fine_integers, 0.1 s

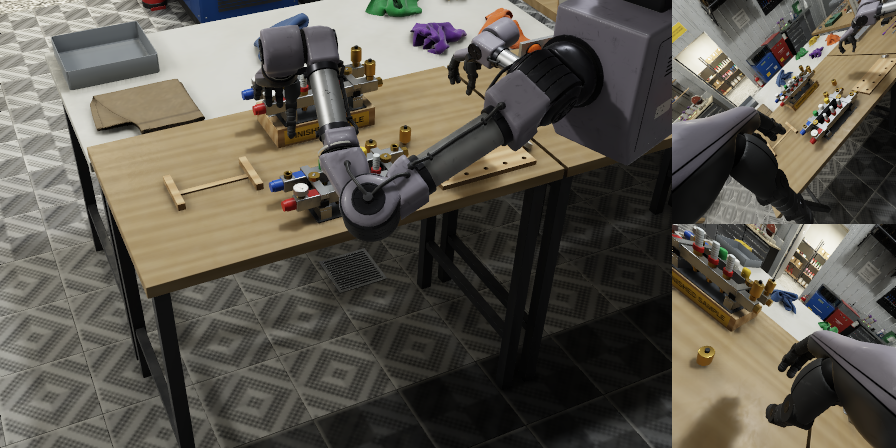R 643 -354 173, 5 0 -100, 97 -26 5, 47, tips 15 16 125, 23 78 125, 5 78 125, -11 40 66, -27 38 59. L 480 398 457, -1 0 -100, -82 57 0, 96, tips 15 12 123, 26 -105 124, 5 -106 125, -16 -106 122, -40 -102 103. Base. Camera -654 1344 1335, 57 -54 -61, -69 -72 -1
64254,-35392,17293,24629,18946,668,4692,1477,1592,12460,2328,7777,12526,500,7791,12522,-1134,4040,6576,-2705,3764,5933,47989,39838,45728,14478,-27817,-2,9600,1504,1201,12308,2592,-10545,12443,500,-10621,12530,-1612,-10634,12168,-3973,-10203,10318,0,0,0

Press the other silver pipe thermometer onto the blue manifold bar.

64275,-35163,17218,24632,18943,649,4708,1452,1535,12485,2321,7811,12529,500,7780,12523,-1154,4030,6529,-2723,3767,5921,48009,39986,45806,14502,-27836,31,9600,1500,1195,12310,2592,-10540,12445,500,-10616,12531,-1612,-10633,12168,-3972,-10201,10319,33,-2866,-477
